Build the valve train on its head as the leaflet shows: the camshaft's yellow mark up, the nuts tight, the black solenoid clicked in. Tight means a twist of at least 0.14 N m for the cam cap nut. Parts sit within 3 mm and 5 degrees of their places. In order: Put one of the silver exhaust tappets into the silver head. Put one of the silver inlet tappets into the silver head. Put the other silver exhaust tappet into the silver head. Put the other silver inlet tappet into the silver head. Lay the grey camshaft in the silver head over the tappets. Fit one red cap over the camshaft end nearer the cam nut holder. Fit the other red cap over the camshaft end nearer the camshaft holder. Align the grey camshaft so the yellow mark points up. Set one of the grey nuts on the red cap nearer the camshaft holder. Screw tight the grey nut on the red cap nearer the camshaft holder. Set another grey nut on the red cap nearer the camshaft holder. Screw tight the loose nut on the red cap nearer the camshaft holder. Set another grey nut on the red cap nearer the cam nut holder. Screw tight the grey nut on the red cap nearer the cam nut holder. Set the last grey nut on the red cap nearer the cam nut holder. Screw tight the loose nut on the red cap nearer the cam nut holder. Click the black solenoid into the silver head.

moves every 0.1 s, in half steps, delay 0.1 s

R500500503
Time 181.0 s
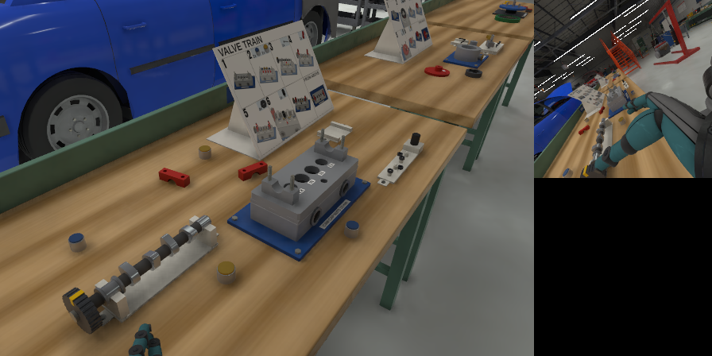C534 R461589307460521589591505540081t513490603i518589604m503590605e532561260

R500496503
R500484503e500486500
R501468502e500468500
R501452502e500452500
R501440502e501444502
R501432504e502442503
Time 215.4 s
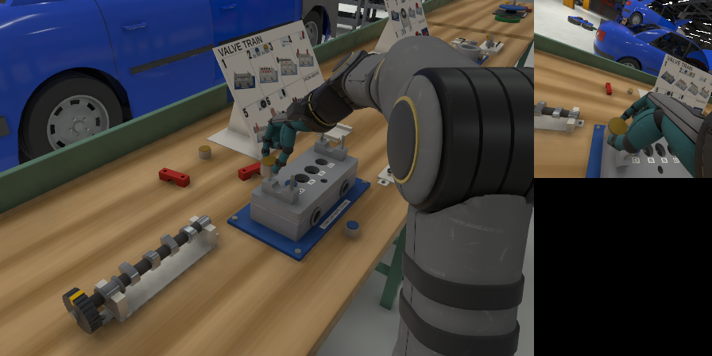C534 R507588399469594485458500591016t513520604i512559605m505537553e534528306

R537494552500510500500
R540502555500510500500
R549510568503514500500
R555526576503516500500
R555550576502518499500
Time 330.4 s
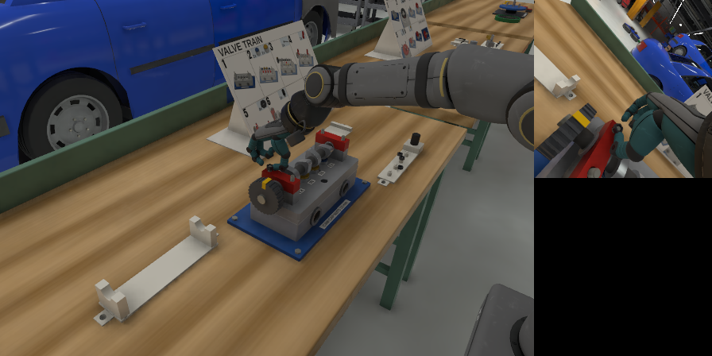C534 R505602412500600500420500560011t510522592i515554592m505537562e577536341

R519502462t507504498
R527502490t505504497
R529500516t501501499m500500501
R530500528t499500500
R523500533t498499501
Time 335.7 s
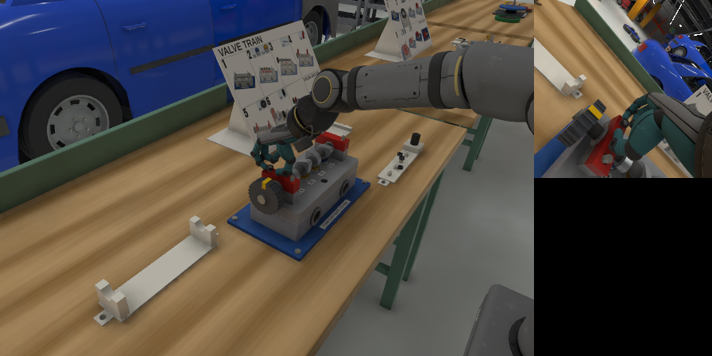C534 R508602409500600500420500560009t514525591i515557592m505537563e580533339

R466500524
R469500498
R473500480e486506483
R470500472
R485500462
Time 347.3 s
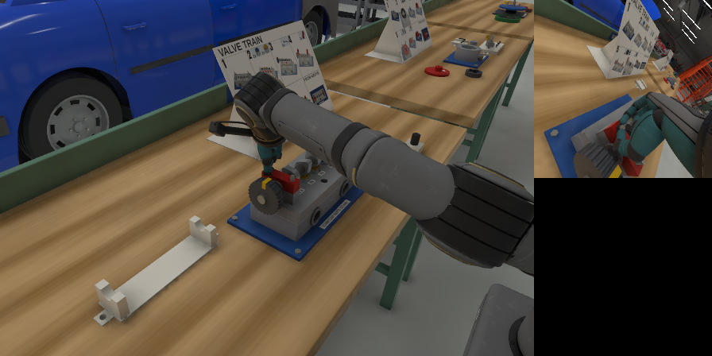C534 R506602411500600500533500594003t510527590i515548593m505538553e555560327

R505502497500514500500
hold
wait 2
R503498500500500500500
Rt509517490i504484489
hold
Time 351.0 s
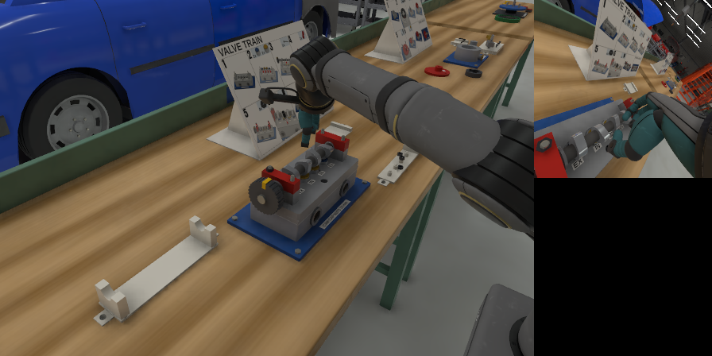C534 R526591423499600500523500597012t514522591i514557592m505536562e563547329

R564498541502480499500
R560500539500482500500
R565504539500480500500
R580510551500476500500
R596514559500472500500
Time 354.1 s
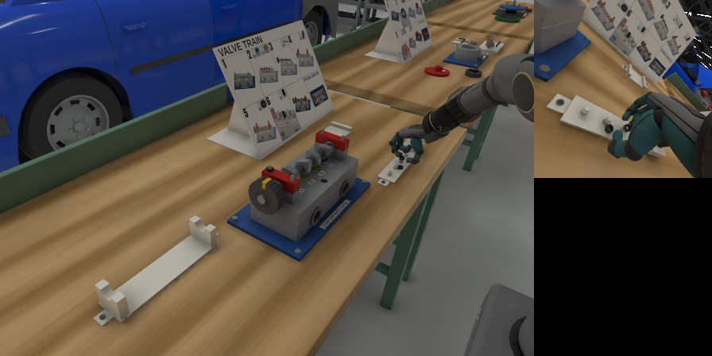C534 R593627464500600500446500584012t514522591i514557592m505536562e599543376

R495532496
R497518500
hold
hold
R499504498500500500500
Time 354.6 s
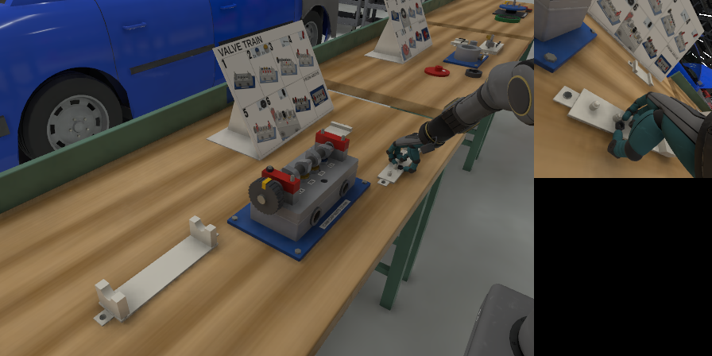C534 R592633464500600500446501584011t514522591i514556591m505536562e599545378

R499504498i500501500
hold
hold
Rt500505500i500496501
hold
hold
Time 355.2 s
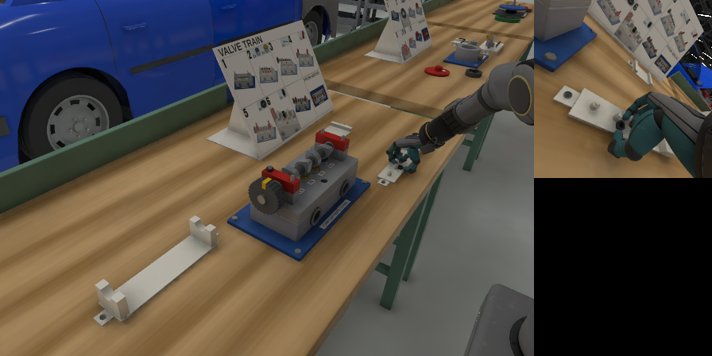C534 R592633464500600500446500584010t514523590i514556591m505536562e600545377

Ri500496501
Ri500496501
Rt500501500i500496501
Rt500498500i500499500
Rt500501499i500499499m500500499
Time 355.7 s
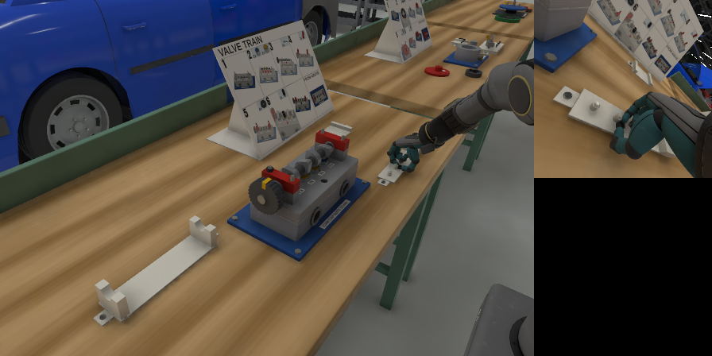C534 R592633464500600500446500584004t514527591i515550591m506536562e599545377

Rt501504498i501497498m500500497
Rt501504498
R498498501t501505498i501496499m500500497
R498488501m500500497
R492470496
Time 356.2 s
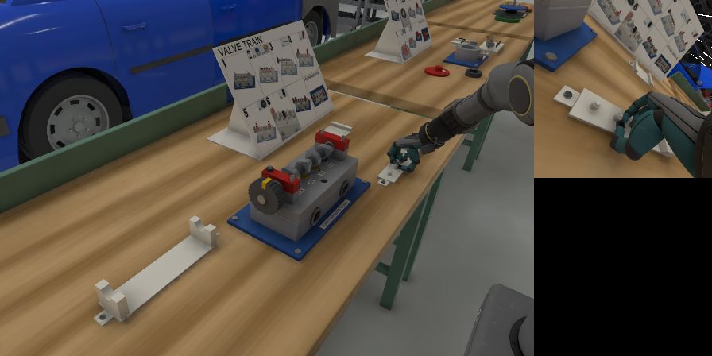C534 R592633464500600500446500584003t515528589i516550590m506537559e599545378

R483450487500498500500i500495499m500500497
R466432473500496500500i500495498
R445418458500492500500m500500497
R430410447500490500500
R421406438500488500500
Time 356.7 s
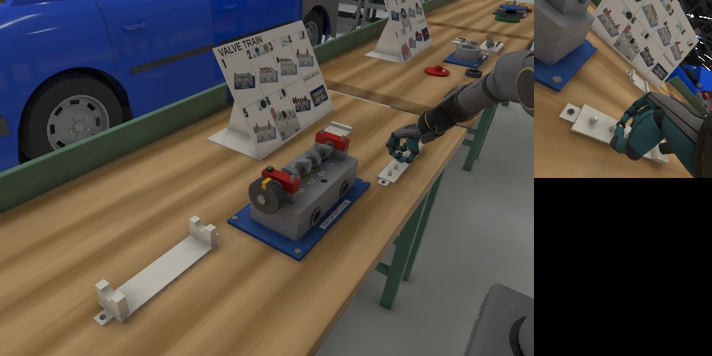C534 R587623460500600500444500583003t515528590i515550592m506537555e598540371

R416406435499488498500m500501498
R413408430499486498500
R409414428497486500500
R404422424498486501500
R400434422498486501500
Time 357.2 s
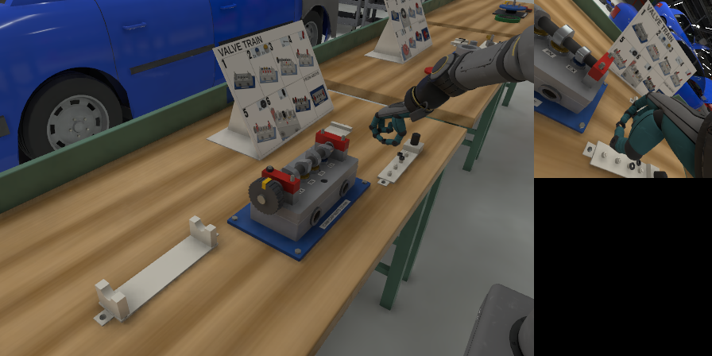C534 R571604447501600500437500578003t515528590i515549592m506538553e598530355

R396446417498486501500
R399460420499488498500
R405472425500488500500
R419482438
R437492449498492501500
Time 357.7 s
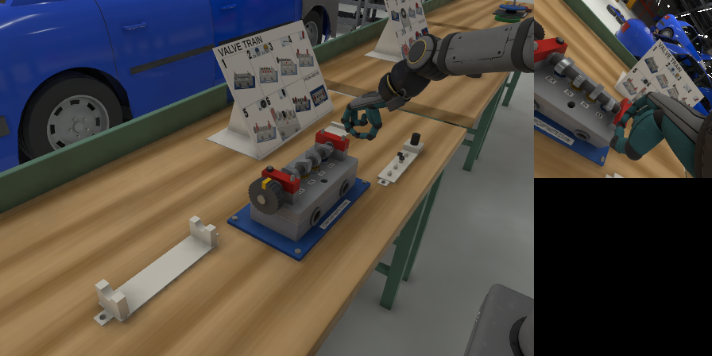C534 R550594430501600500430501572003t515528590i515549591m506538553e601526345

R444496456498494501500
R441498456498492501500
R430500447500490500500
R416500435500488500500
R409500428500488500500
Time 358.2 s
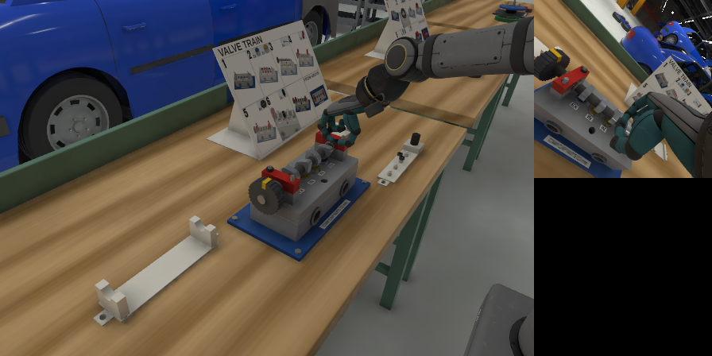C534 R537593420500600499426501568003t515528590i515549592m506538553e600526342

R414500431498490501500
R428500444t500504499i501494497
R445500458498496501500
R460508467500496500500
R465520471500494500500e478504494
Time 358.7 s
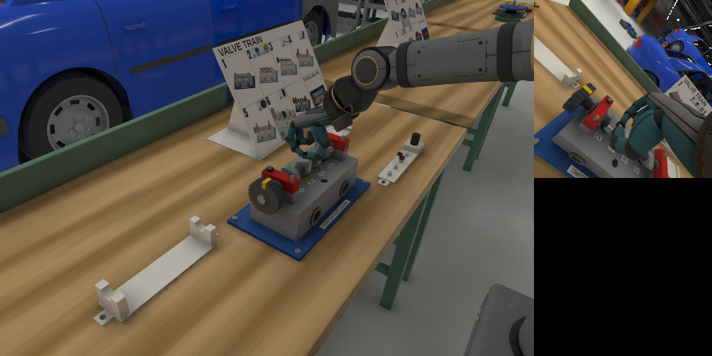C534 R521593407500600499422501563003t515527590i515549591m506538553e597526340

R471530477500494500500
R481532487
R492526496
R499516498500498500500
R500508500
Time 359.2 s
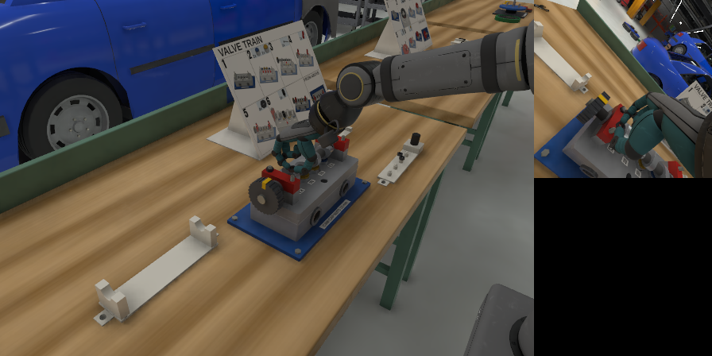C534 R516598403501600499421501561003t515527590i515549591m506538553e594527339

hold
hold
hold
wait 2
R503500500496500501500
R503502500491500504500
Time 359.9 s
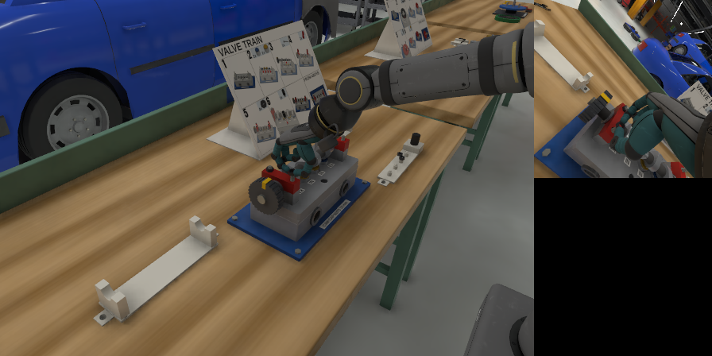C534 R516599403501600499420501560003t515527590i515549591m506538553e593527340

R506504501487500507500
R504506502486500508500
R502506503
R501506504
R501506504
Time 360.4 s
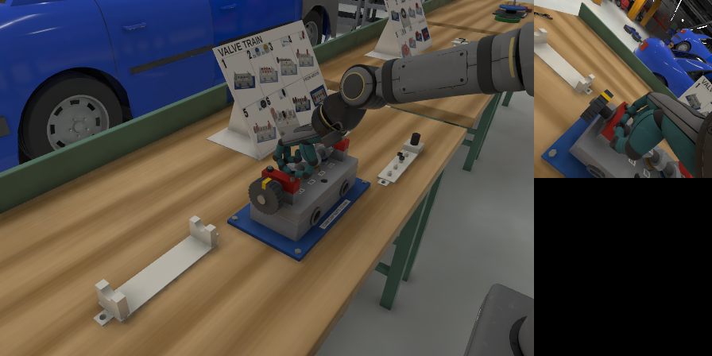C534 R517600403497600492420503560003t514527590i515549591m506538553e593527341

R500508503
R500510500
R500510500
R501508502
hold
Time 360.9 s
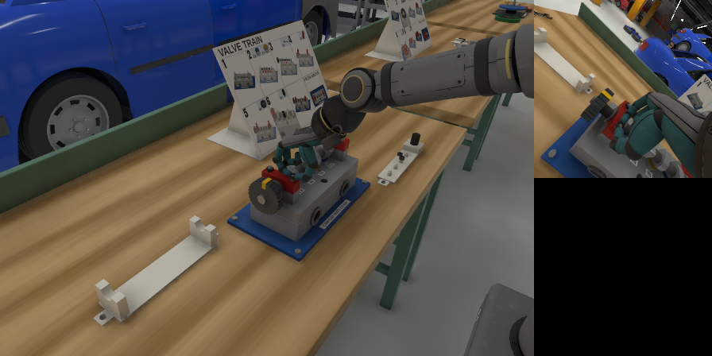C534 R517601403497600491420502560004t514527591i515548591m506538553e593528341

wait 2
Ri501497499
Rt500501500i500499500
Rt500499500i500501500
Rt500498500
Rt500498500i500502500
Rt500497500i500502500
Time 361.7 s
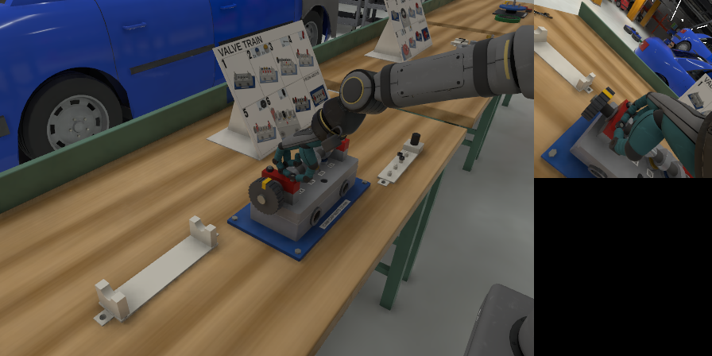C534 R517602403497600491420503560006t514525590i515549591m506538553e593528342

Rt500498500i500502500
Rt500499500i499503500m500500502
Rt500501500m500499505
Ri499502501m500498506
Rm500499506
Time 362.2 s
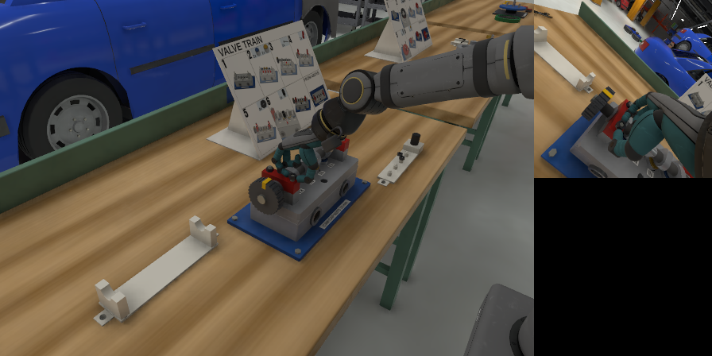C534 R517602403497600491420503560009t514524591i515553591m506537556e593528342

Ri500501501m500500505
hold
hold
R500498500502500499500
R499498498508500497500
R499496498512500496500m500500501
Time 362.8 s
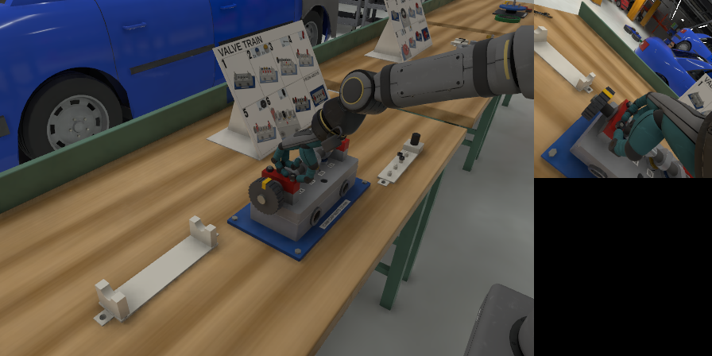C534 R517602403497600491420503560008t514524590i515554592m506536562e593528342

R498496497514500495500
R499496496512500496500
R501498484508500497500
R501498474
R507500485
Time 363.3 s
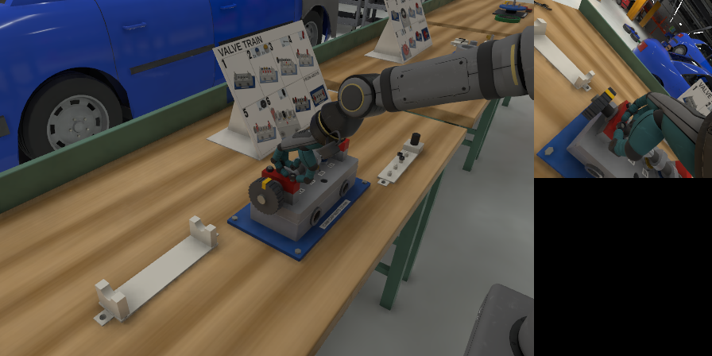C534 R517601402500600499420500560008t514524590i515554592m506536562e594527339

R512500506
R518500522
R523500528
R507500534
R484500533i499497499
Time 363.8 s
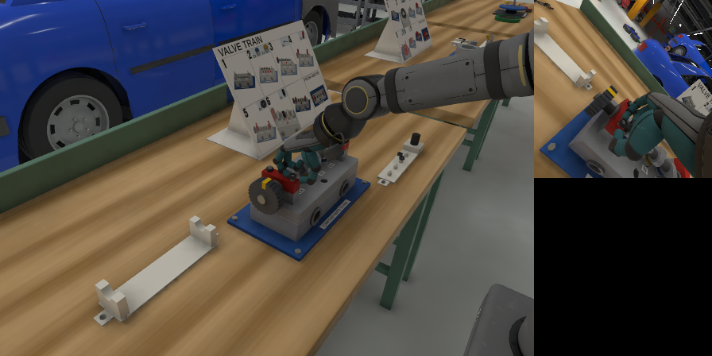C534 R518601402500600500420500560009t514524590i515556593m506536563e595527339

R472500515i500498499
R474500494i500500499
R476500480
R476498473
R493500463t503502499
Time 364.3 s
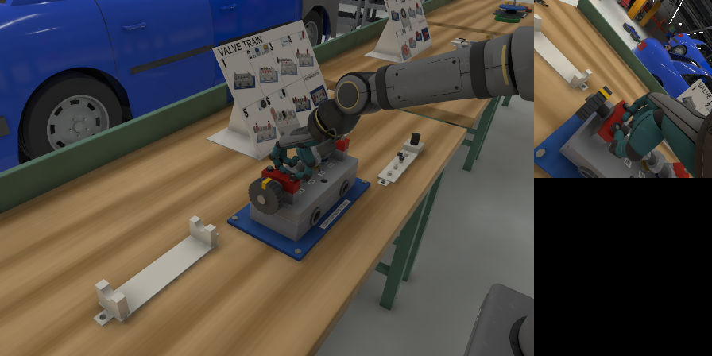C534 R516601405500600500420500560009t512523591i515554591m506536563e592528340

R514500461t505503499
R526500484
R527500513t501501500
R527500527t499500500
R529502531i500499500
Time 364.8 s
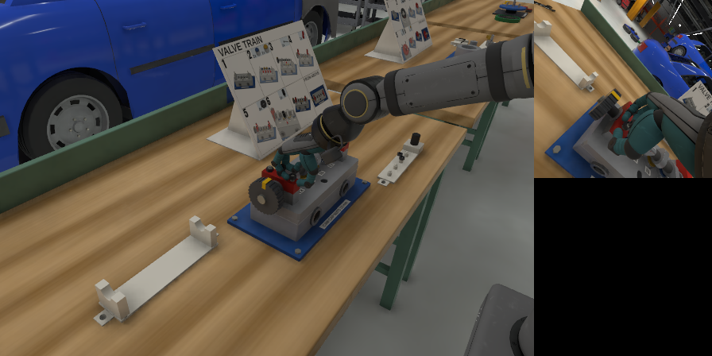C534 R517601400499600500420500560008t515525591i515555591m506536563e595527338

R510500537i500498500
R479500540
R465500520i500498500
R470502492
R473500475
